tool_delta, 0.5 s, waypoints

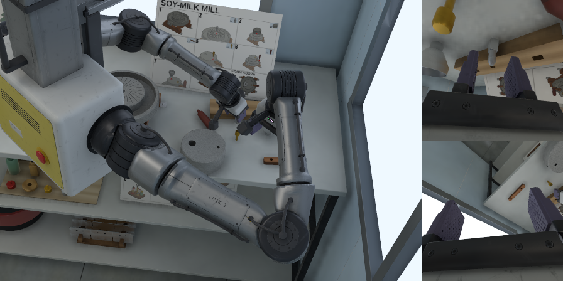R 233 1020 916, 0 100 0, -71 0 70, 94. L 191 1337 1309, 29 91 30, -71 0 70, 40. Base. Camera 2197, 6 75 66, 100 -8 0

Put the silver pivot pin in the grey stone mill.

R500500500 L481499525500499500486 B500500500
